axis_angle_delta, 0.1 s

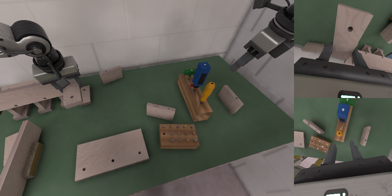R 455 -288 304, 26 14 -96, 58 -82 4, 38. L 454 291 202, 24 11 -97, -44 90 0, 55. Base. Head 0 50. Camera 117 1 538, 64 1 -77, 1 -100 0

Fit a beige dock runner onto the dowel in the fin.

right position: 0.0 0.0 0.0
left position: -0.1 -0.8 -0.2; rotation: 0.00 0.00 1.00 1.0; gripper: 4.5
base: 0.0 0.0 0.0
head: 0.1 0.0
